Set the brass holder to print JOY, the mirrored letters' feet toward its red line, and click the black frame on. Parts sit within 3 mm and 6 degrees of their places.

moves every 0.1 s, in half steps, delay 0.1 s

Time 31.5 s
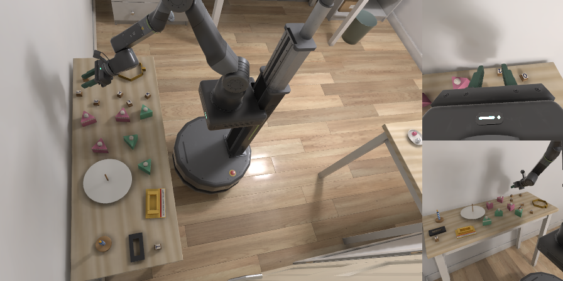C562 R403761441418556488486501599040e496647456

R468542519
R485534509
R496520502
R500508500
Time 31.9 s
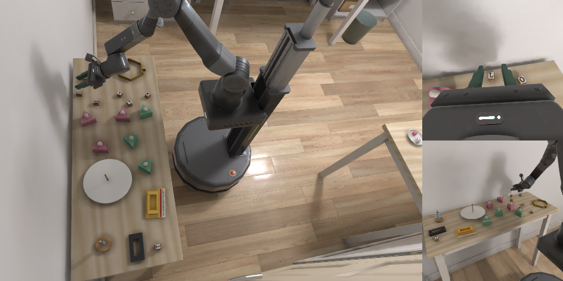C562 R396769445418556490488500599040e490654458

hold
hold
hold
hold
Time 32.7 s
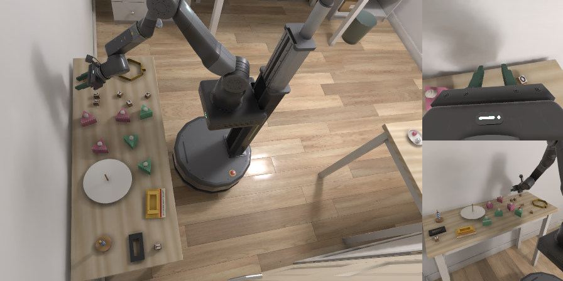C562 R396770445418556490488500599040e489655458

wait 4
R508496501
R520492502
R542484503
R562478505
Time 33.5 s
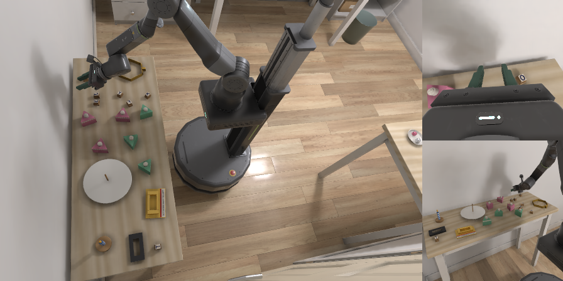C562 R398770445418556490488500599040e490653458

R572478508
R572484508
R558492505
R542496503
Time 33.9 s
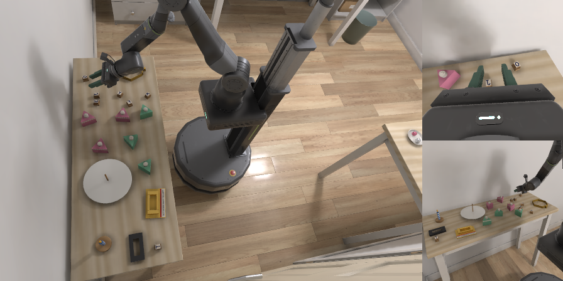C562 R413765447418556490488500599040e498646460

R524498502
R512498499
R506500498
hold
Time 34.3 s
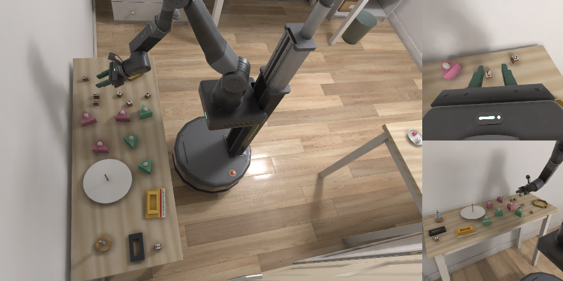C562 R419765447418556490488500599040e500645461

hold
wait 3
R498502494500498498487
R493508487500496496500
R489516481500492494500
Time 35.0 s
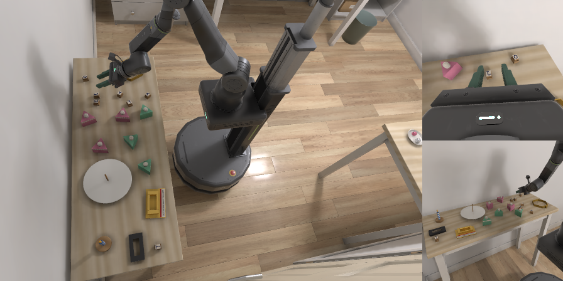C562 R418766447419557489487500599040e499645460

R488520479501488490500
R489520483503488490500
R493518489502492494500
R498514496
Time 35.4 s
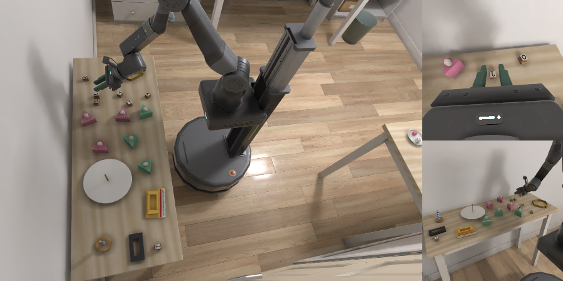C562 R416770443423562484480500598027e497647458

R500508498
hold
hold
hold
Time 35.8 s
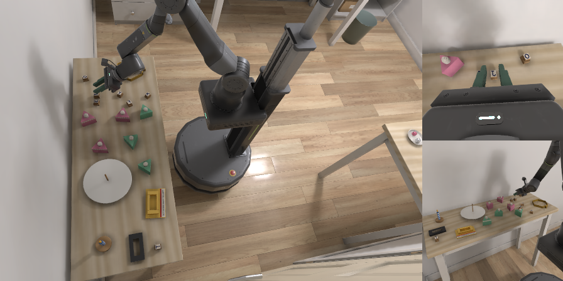C562 R415772442424563483479500598027e495648458

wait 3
R500504498500500498500
R496514498
R492526497
R492534497
R496532500
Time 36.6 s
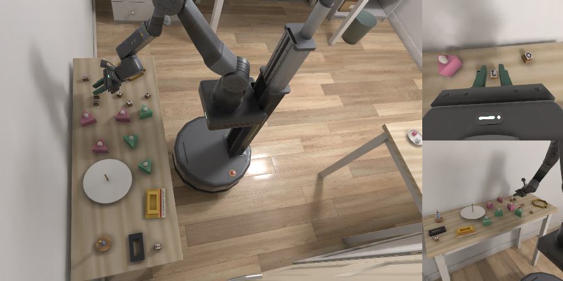C562 R414777442425563483479500598027e491653458

R500528500
R502518500
R502508500
hold
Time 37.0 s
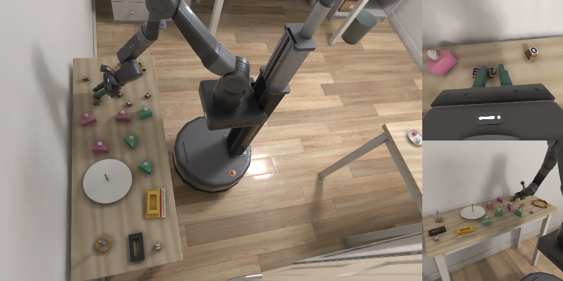C562 R413782442424563483479500598027e488656459

hold
R502498498500498500473
hold
hold
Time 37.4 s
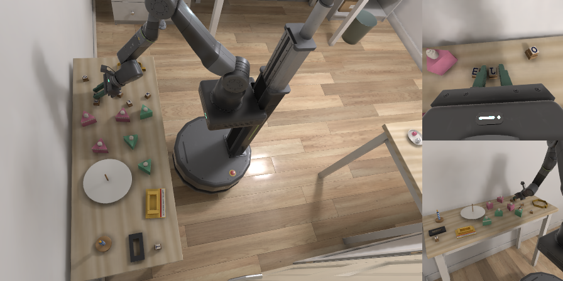C562 R413782442425563483478500598027e488656460

hold
hold
hold
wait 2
R504492500
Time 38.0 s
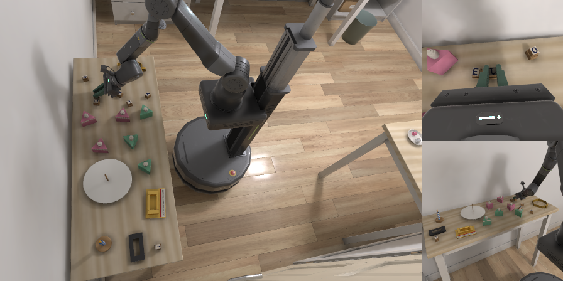C562 R413782442425563483478500598016e488656459

R504480496
R509458487500498500500
R518440473
R532436452500498496500
